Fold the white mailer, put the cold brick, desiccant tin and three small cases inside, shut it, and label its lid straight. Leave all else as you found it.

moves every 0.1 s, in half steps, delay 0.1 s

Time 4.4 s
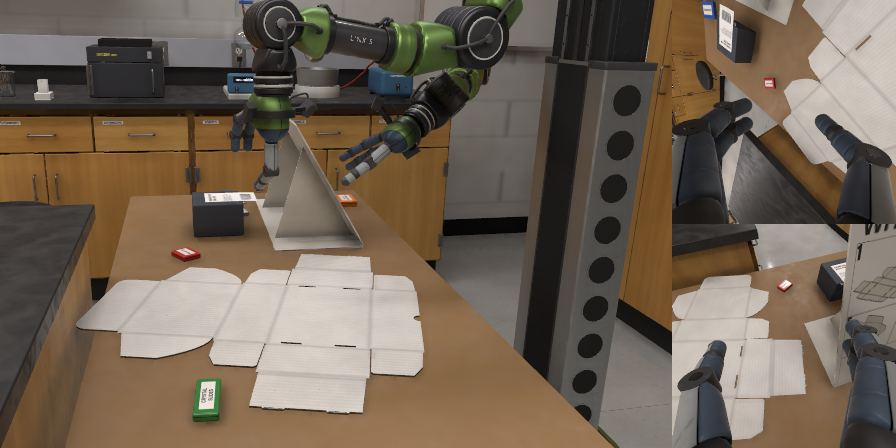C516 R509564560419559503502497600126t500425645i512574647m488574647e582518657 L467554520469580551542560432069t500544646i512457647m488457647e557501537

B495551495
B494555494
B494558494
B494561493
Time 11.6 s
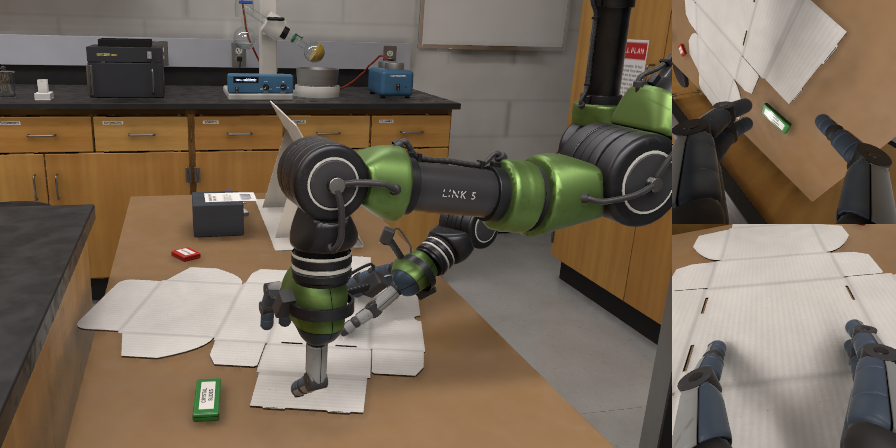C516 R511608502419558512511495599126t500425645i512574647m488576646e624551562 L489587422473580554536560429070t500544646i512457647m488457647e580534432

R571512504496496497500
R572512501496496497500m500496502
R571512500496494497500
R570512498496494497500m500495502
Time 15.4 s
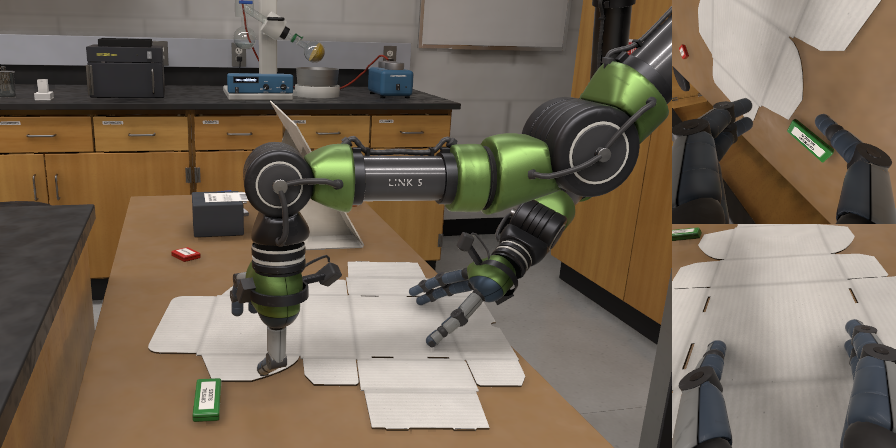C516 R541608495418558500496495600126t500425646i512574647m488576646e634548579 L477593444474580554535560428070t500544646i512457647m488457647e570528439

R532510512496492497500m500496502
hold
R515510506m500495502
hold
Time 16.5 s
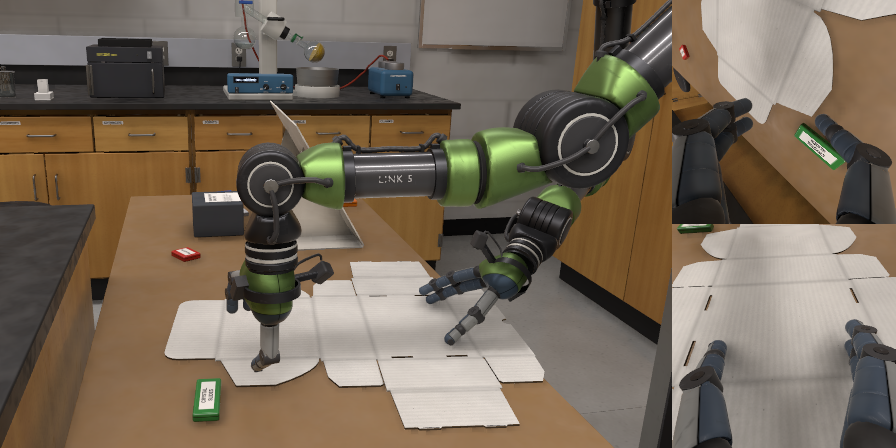C516 R546608496418557494489495599126t500425646i512574647m488576646e637546583 L475594447474580554535560428070t500544646i512457647m488457647e568526440

Rt500500499m500491503
hold
hold
R506516503498504497500m500491503 L502512503
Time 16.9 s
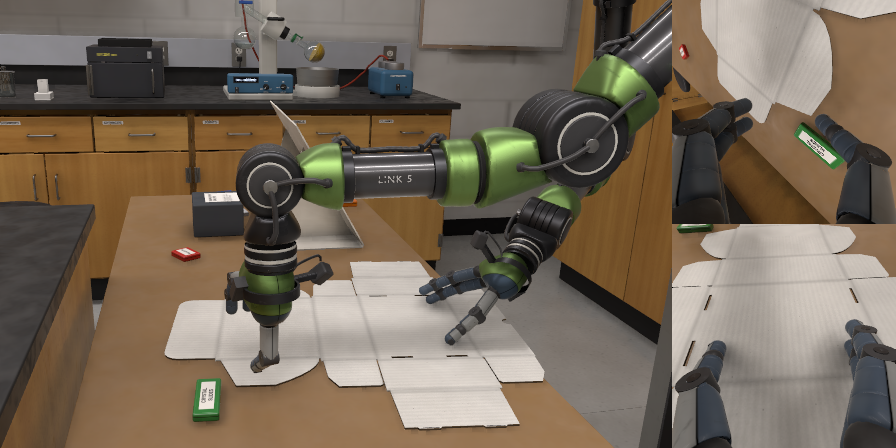C516 R546608497418557494489495599126t500425645i512574647m488576646e637546583 L475594446474580554535560428070t500544646i512457647m488457647e568526440

R507520501496508497500m500490504 L503526505
R507526501495510496500t500501501 L503536505
R504528500497512495500 L501538506
Rm500488504 L500536504
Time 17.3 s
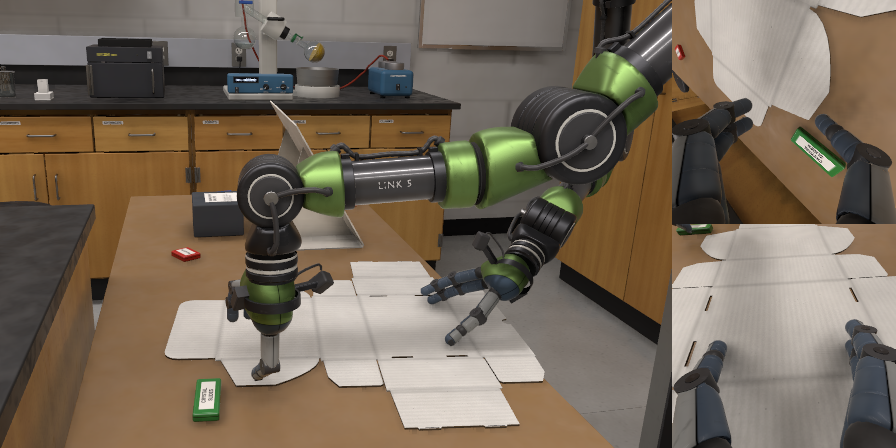C516 R546608496418557496491495599126t500426645i512574647m488577646e636546583 L475598447474580554535560428070t500544646i512457647m488457647e567525440

R501530506t500499500 L500530504
Rm500486505
Rt500498500m500485505 L500510500
Rm500484505 L501504506
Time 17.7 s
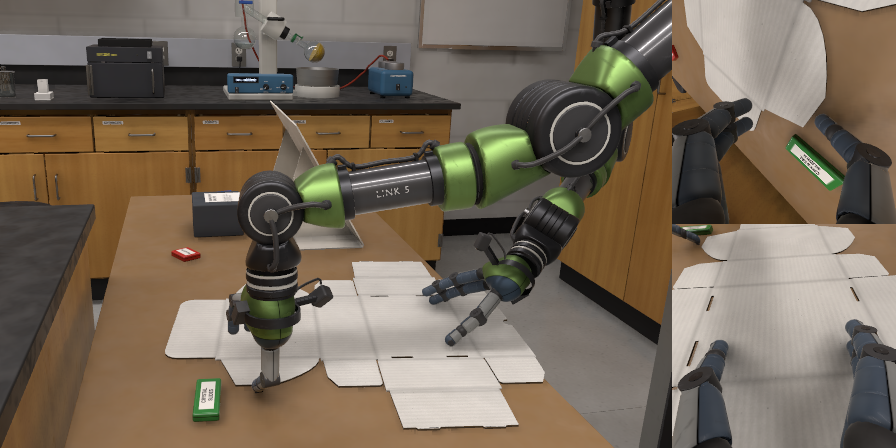C516 R546608495418556496492495600126t500427646i512574647m488578645e635547583 L475602448474580554535560428069t500544646i512457647m488457647e566524440

Rt500497499 L499504514
Rt500496498m500483505 L498502522
Rm500482506 L498502522
Rt500496498m500481506 L500502516
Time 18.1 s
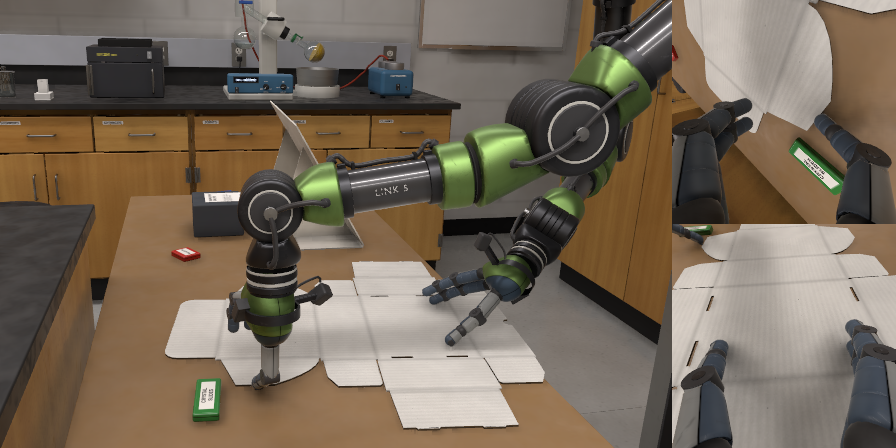C516 R547608495417556496492495600126t500427646i512574647m488578645e635547583 L475602450474580554535560428069t500543645i512457647m488457647e565523441

R499530507499508494500t500496498m500481506 Lt500502500
Rm500480506 L501494506
Rt500495498m500479507 L503484505503500501500
L503474505t500499500
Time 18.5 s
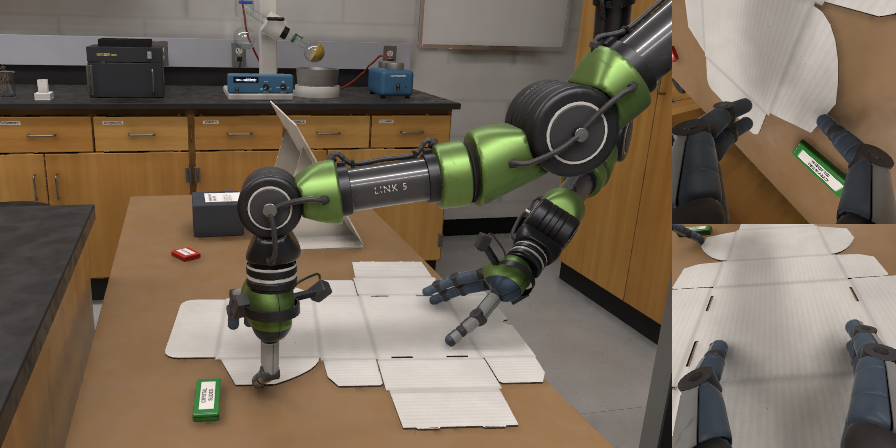C516 R547608495417556496492495600126t500426646i512574647m488577645e635547583 L475602452474580553535559427072t500546645i512457647m488457647e565524442

Rt500495498m500478507 L501466506t500497500
Rt500495498m500478507 L499460510t500496500
Rm500477507 L497458515t500495500
L498458522t500494500
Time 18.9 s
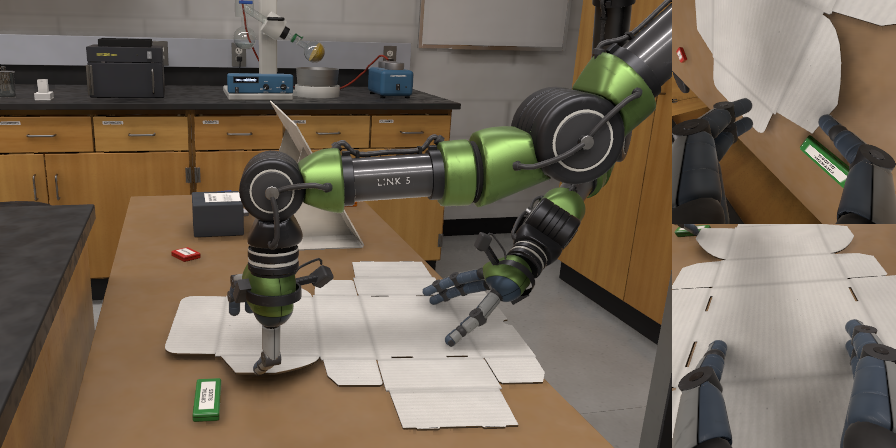C516 R547608496417556497493495600126t500425646i512574647m488577645e635547583 L475596452474580554534560428074t500548645i512457647m488457647e568526443

Rm500476507 L498460524t500493500
Rm500476507 L498472522t500492500
Rm500476507 L498486508t500499500
Rt500496498m500476507 L501500486
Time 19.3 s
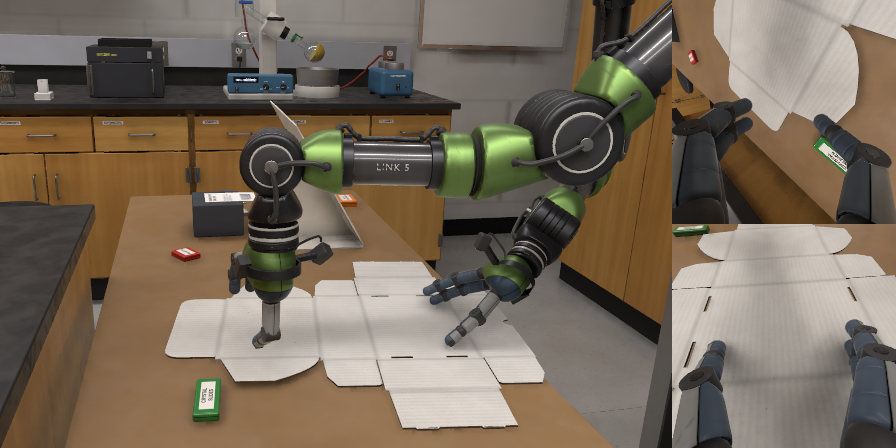C516 R546608496417556498493494600126t500424645i512574647m488576646e635547583 L475590456474580554534560428067t500542645i512457647m488457647e568527444

Rm500475506 L502510467t500502500
L505518451505500502500t500502500
L507524446512500505500
Rt500497499m500475507 L508526449525500511500
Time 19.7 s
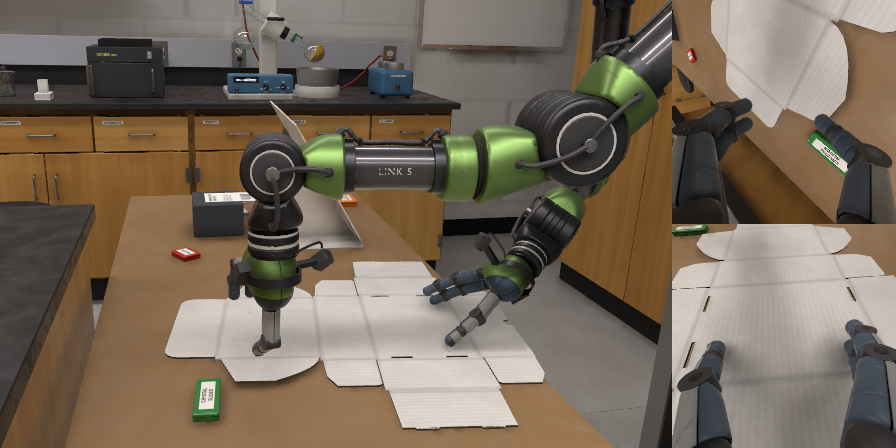C516 R546608496418557498494494600126t500424645i512574647m488575646e635547583 L475592451474579555534561429069t500544645i512457647m488457647e569527443

Rt500498499 L511528455536500519500
Rm500474507 L513528461541500521500
R500530504 L512526468541500521500
Rt500498499 L509524483531500515500
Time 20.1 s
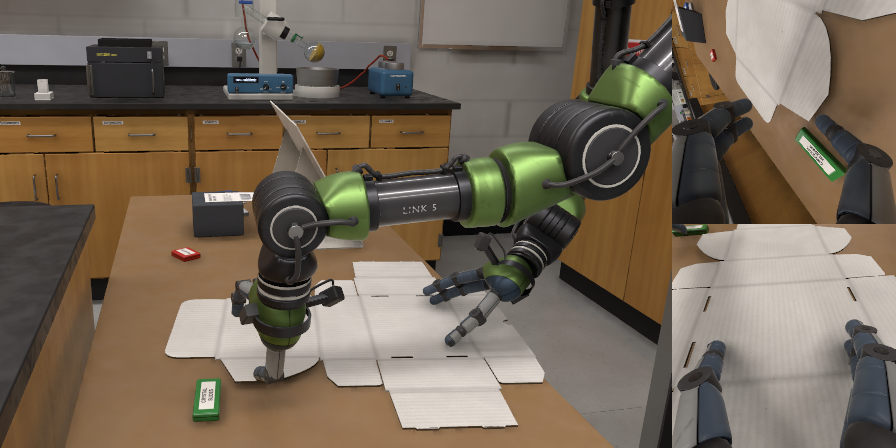C516 R546608496418556498494494600126t500424645i512574647m488576646e635547583 L477596445467564569527577442070t500544645i512457647m488457647e572529436

Rm500473507 L507526501
L505520509
Rm500472507
L501506502
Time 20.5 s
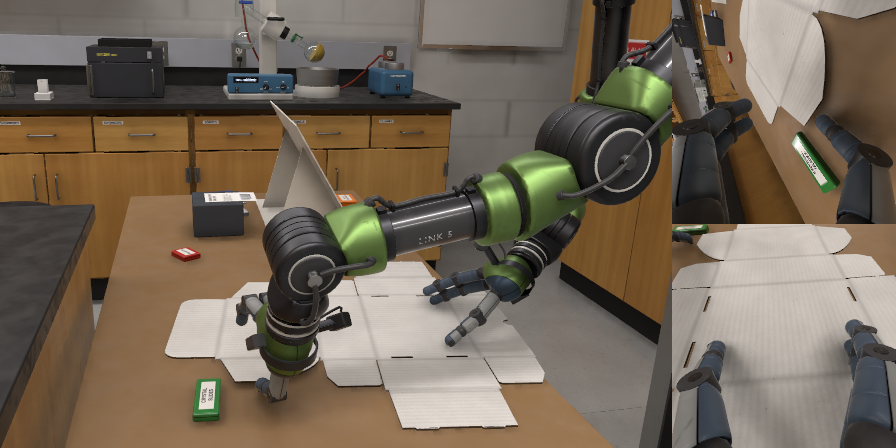C516 R546608496418556498494494600126t500424645i512574647m488576646e635547583 L478599445464555576523584450070t500544645i512457647m488457647e573529433

Rt500499499
Rm500472507
Rt500499500m500471507
hold
hold
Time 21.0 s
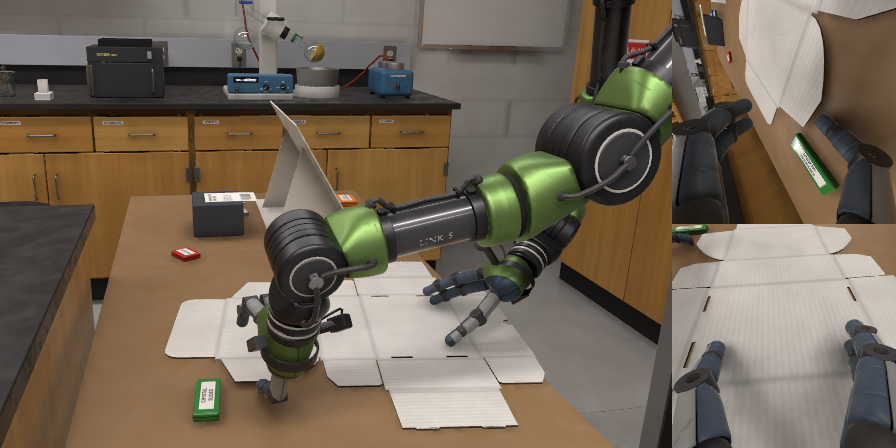C516 R546608496418557498494494600126t500424645i512574647m488576646e635547583 L478600445464555575524584450070t500544645i512457647m488457647e573529433

Rm500470507 L498504497
hold
hold
Rt500500499m500469507
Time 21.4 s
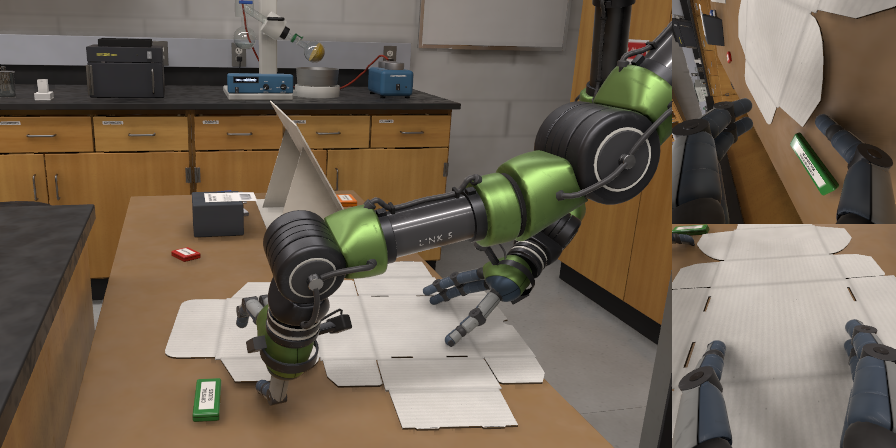C516 R546608496417556498494494600126t500424645i512574647m488575646e635547583 L478600445464555575524584450070t500544645i512457647m488457647e573529433

Rt500500499
Rt500501500
Rt500500501
Rt500501501m500468507 L497500502495500498500
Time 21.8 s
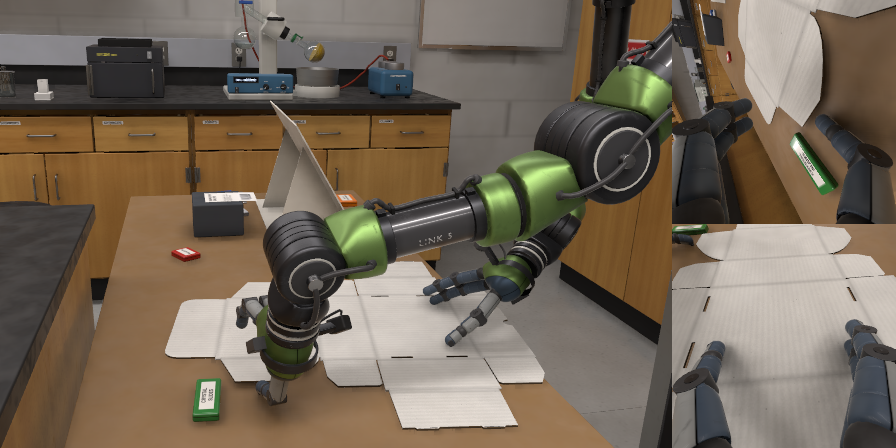C516 R546608496418557498494494600126t500424645i512574647m488576646e635547583 L478600445464555575524584450070t500544645i512457647m488457647e573529433

L493502508485500494500
L489504518473500488500
Rm500467507 L484508525459502479500
Rt500501501 L482508529456502479500
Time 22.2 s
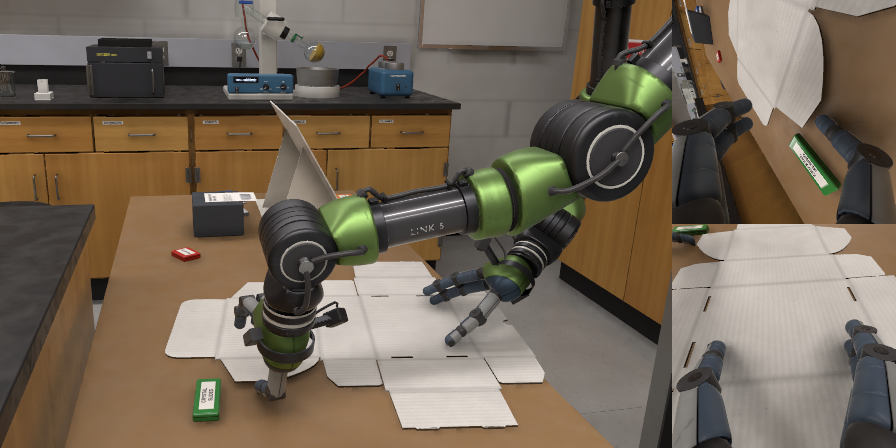C516 R546608496417556498494494600126t500424645i512574647m488575646e635547583 L477601446467563570527577443070t500544645i512457647m488457647e572529434

L483508528462502482500
Rm500466507 L487508526474500487500
Rt500502501 L493506524
L496504521494500497500
